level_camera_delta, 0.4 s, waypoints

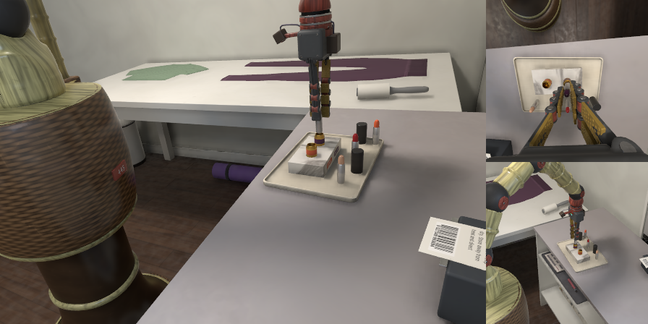R 139 267 733, 0 100 -1, 47 0 88, 14. Camera 384, -6 46 89, 99 12 0

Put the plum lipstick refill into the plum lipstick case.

R501527500500500500498
